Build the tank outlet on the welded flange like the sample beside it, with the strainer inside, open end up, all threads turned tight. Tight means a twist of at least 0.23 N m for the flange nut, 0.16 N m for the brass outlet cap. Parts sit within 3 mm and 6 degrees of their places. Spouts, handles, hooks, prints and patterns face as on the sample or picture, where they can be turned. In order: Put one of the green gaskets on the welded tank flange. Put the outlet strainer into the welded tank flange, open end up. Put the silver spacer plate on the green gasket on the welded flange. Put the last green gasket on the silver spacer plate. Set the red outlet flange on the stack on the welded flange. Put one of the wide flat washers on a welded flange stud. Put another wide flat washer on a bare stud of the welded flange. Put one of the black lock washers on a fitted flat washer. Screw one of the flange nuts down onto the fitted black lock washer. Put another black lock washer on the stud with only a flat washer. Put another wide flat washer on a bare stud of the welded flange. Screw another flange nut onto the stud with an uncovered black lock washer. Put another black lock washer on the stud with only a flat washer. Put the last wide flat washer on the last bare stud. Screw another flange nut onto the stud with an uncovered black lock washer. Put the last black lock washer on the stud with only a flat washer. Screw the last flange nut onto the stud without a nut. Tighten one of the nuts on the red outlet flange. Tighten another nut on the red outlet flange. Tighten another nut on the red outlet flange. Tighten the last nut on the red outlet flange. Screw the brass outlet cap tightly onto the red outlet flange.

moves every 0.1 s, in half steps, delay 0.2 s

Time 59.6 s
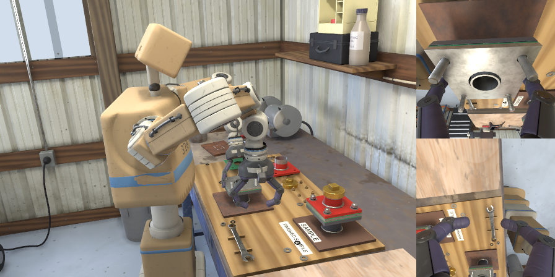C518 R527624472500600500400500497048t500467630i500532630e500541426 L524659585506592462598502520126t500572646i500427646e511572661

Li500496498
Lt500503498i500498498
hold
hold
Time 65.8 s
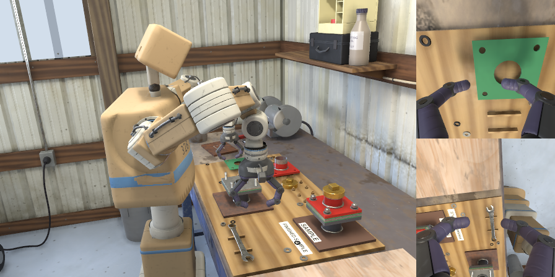C518 R527624472500600500400500497048t500467630i500532630e500541426 L518673679500600500598500520048t500533630i500468630e472576685

L496524499
L498516498
L500506498e506510497
hold
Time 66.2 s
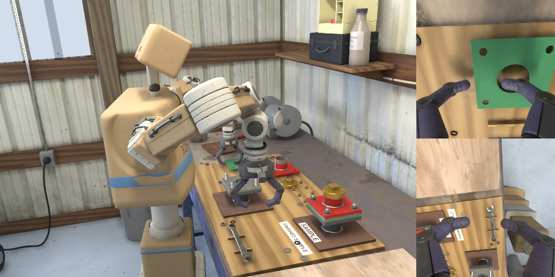C518 R527624472500600500400500497048t500467630i500532630e500541426 L518679679501600499598500521048t500533630i500468630e474578685

hold
hold
Lt500495500i500506500
Lt500489500i500512500
Li500512500
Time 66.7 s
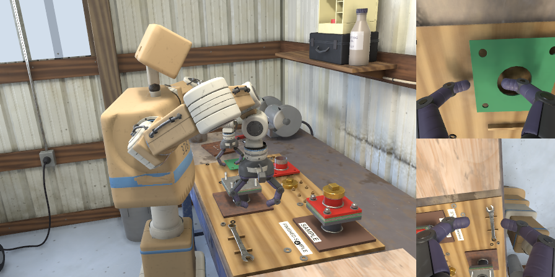C518 R527624472500600500400500497048t500467630i500532630e500541426 L518679679501600499598499521048t500533630i500468630e473579685

Lt500488500i500512500
Lt500499499i500504498
hold
hold
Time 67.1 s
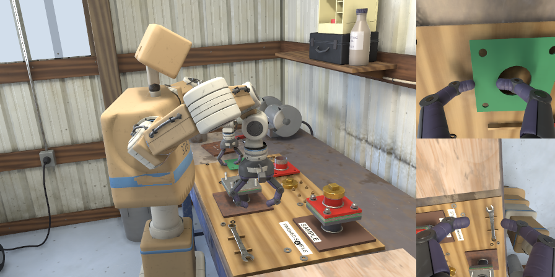C518 R527624472500600500400500497048t500467630i500532630e500541426 L518679679501600499598499521031t500524631i500476632e473578685

Lt500496498i500505497
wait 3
L498496498
hold
L498496498
hold
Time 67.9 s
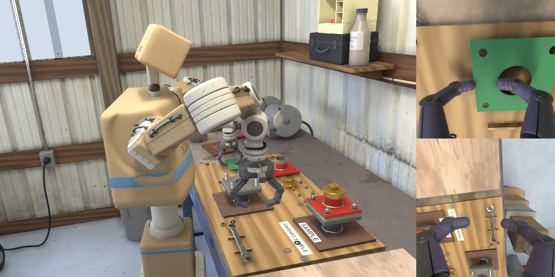C518 R527624472500600500400500497048t500467630i500532630e500541426 L518679679501600499598499521031t500524630i500477630e473579685

hold
L498494498
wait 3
L498494498
L498492498
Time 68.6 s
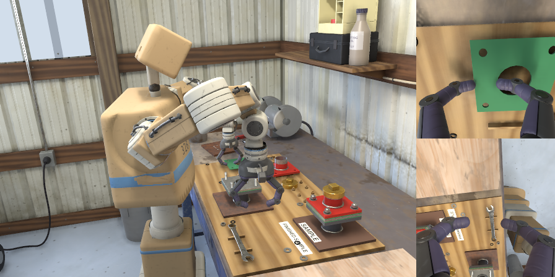C518 R527624472500600500400500497048t500467630i500532630e500541426 L518679679501600499598499521031t500524630i500477630e473578685

L500490498
L500486498
L498480498
L497474496
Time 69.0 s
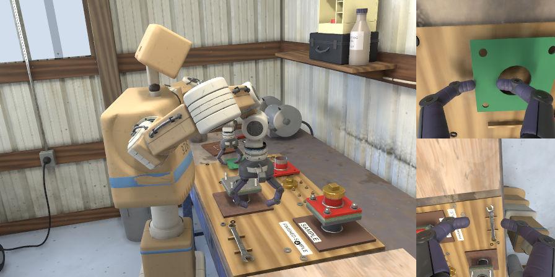C518 R527624472500600500400500497048t500467630i500532630e500541426 L518678679501600499598499521031t500524630i500477630e473578685

L496468486
L497460468i500504500
L495458436
L493458408
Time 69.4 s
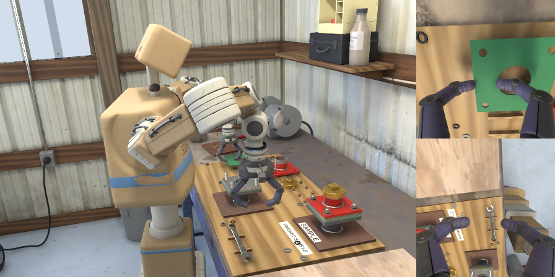C518 R527624472500600500400500497048t500467630i500532630e500541426 L518672676501600499598499521031t500524630i500477630e471577686

L492456394
L494456388i500505498
L491456384
L491456382e581460462
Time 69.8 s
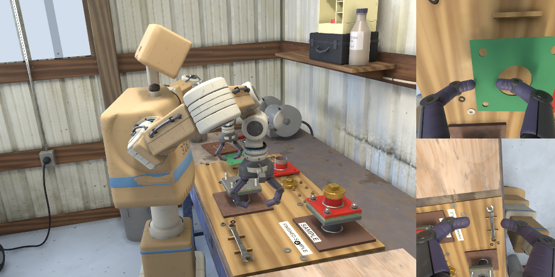C518 R527624472500600500400500497048t500467630i500532630e500541427 L517663655501600500598499521031t500524630i500477631e476574684

L493454382e591444448
L491454384e593440434
L489456384e590442424
L489458384498500502500
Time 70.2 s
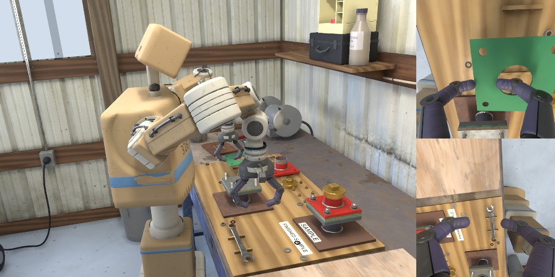C518 R527624472500600500400500497048t500467630i500532630e500541427 L515654630502600500598498521031t500524630i500477631e494564674

L490462380
L491468382
L491478382
L491488384e552478383
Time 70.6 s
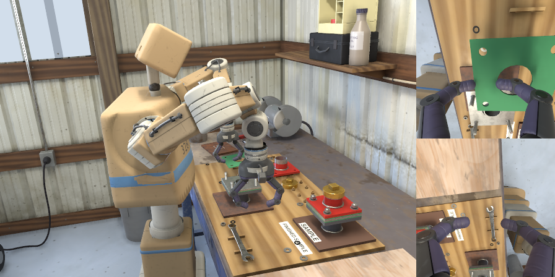C518 R527624472500600500400500497048t500467630i500532630e500541427 L514646606501600501598499521031t500524630i500477631e512554653

L491496398
L492504420
L493514454
L495522481
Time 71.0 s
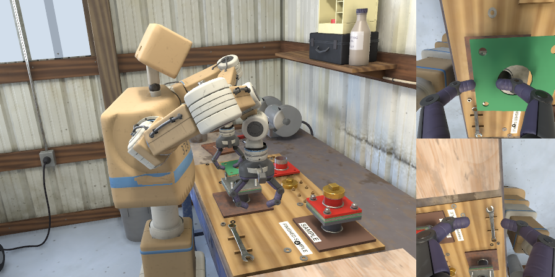C518 R527624471500600500400500497048t500467630i500532630e500541427 L513646584500600501598499521031t500524630i500477631e521552631

L497514496
L498504500
hold
hold
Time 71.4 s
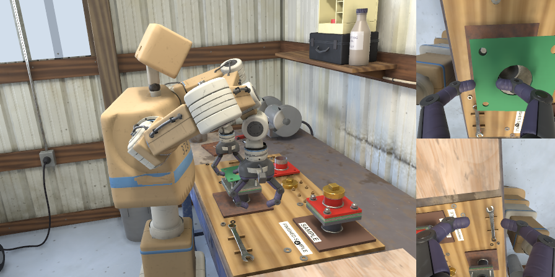C518 R527624472500600501400500497048t500467630i500532630e500541426 L512649581500600500598500521031t500524630i500477631e523555627

hold
hold
L497498505
L497498507
hold
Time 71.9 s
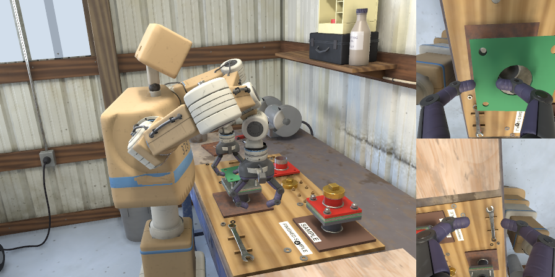C518 R527624471500600501400500497048t500467630i500532630e500541426 L512649581500600500598500521031t500524630i500477631e523555627

hold
hold
L500498500499502506500
L502498498499502510500
L500498500499502508500
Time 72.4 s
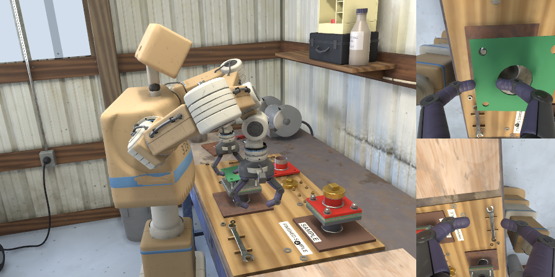C518 R527624471500600501400500497048t500467630i500532630e500541426 L512649582500600500598500520031t500524630i500477631e523555629

hold
hold
L496498503500498498500
L496500503501498496500
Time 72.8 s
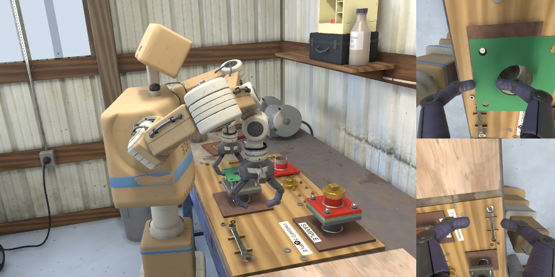C518 R527624471500600501400500497048t500467630i500532630e500541426 L513649581495600499598505519031t500524630i500477631e523556629

L496500503502498498500
L496502501
L496504501
L496508503
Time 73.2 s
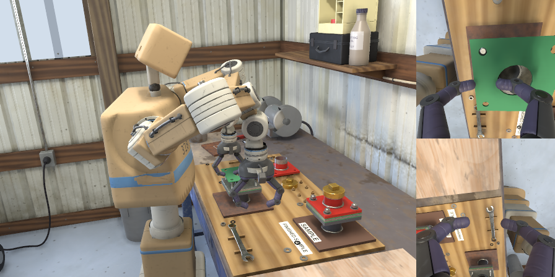C518 R527624471500600501400500497048t500467630i500532630e500541426 L512650582496600500598504521031t500524630i500477631e523556629

L498510502
L498508500
L498504500
hold
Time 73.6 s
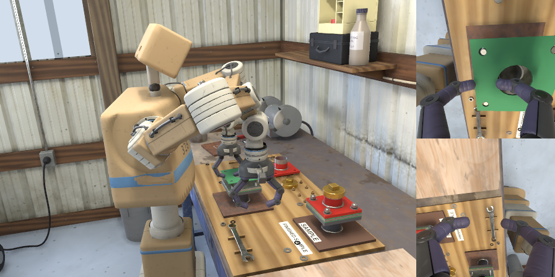C518 R527624471500600501400500497048t500467630i500532630e500541426 L512652581496600500598504521031t500524630i500477631e523558628

hold
hold
L496504503
L496512503
L498516502
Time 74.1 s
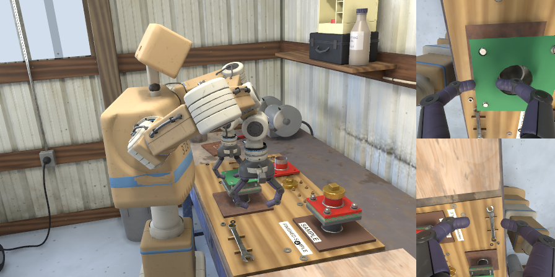C518 R527624471500600501400500497048t500467630i500532630e500541426 L512653581496600500598504521031t500524630i500477631e524558628

L498516502
L498512502
L498508502498500498500
L498504502
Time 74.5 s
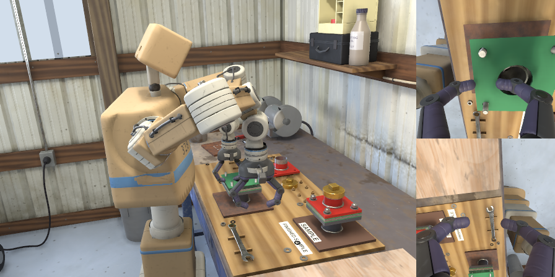C518 R527624471500600501400500497048t500467630i500532630e500541426 L512657581496600500598504520031t500524630i500477631e524562627

hold
L498498500500500500500
hold
Lt500497499
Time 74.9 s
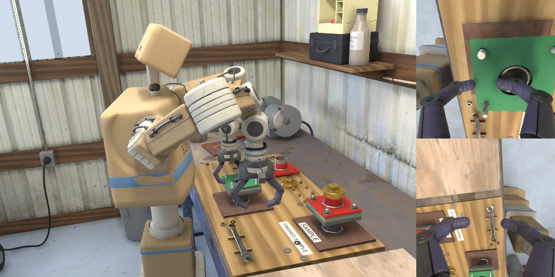C518 R527624471500600501400500497048t500467630i500532630e500541426 L512657582496600499598504520031t500524630i500477631e524562628

Lt500499500i500502500
Lt500501500i500499500
Lt500503500i500496500
Lt500506501i500494500
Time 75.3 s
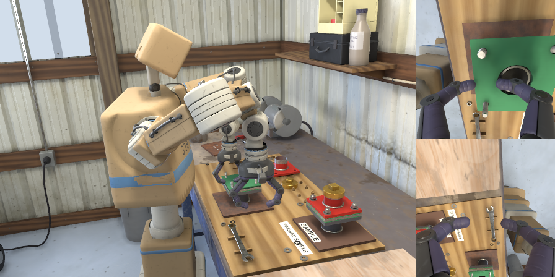C518 R527624471500600501400500497048t500467630i500532630e500541426 L512657581496600499598504520031t500524630i500477631e525562628

Lt500507501i500492500
Lt500505500
Lt500504500
L498494502t500503500i500499500
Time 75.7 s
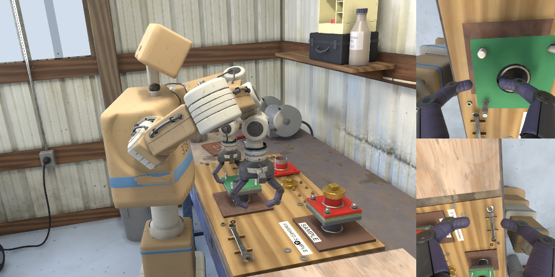C518 R527624471500600501400500497048t500467630i500532630e500541426 L512657581496600499598504520044t500530631i500470631e524562628

L496476503t500501500
L496454503
L496436503
L498430500
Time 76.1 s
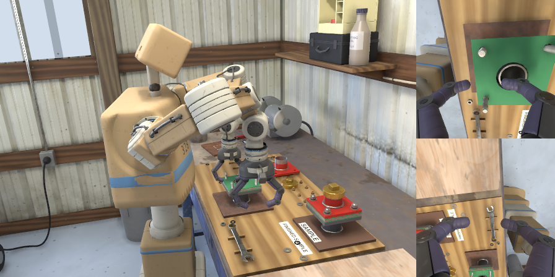C518 R527624471500600501400500497048t500467630i500532630e500541426 L512653582496600499598504520048t500533631i500468631e523559629

L498440500e481452509
L498458502
L498478502
hold
